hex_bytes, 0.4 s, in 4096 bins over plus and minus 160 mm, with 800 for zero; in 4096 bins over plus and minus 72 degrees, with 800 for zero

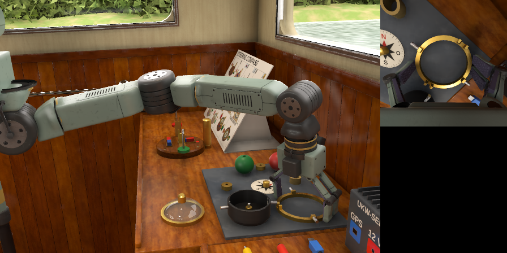R 230 431 715, 11 99 9, 69 -1 -72, 114. Base. Camera 1266, -1 32 95, 100 4 0

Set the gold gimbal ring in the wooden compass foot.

8117EC77E800800800223800800800
